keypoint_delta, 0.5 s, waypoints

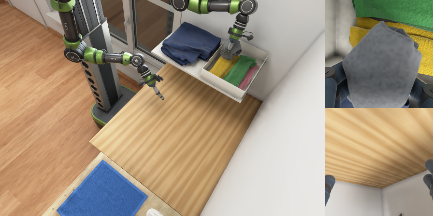R 46 1034 768, 59 81 6, -10 1 99, 125, tips 0 -72 145, 12 71 147, -12 71 147. L 427 796 896, 12 97 19, -49 22 -84, 21, tips 0 20 146, 12 -19 147, -12 -17 147. Base. Camera 1241, 4 85 52, 100 -5 0

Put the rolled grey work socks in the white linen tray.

R500500500500500495500500504t500500500i500500500m500500500 L487522478502499503498501496t500499500i500501499m500500500 B500500500
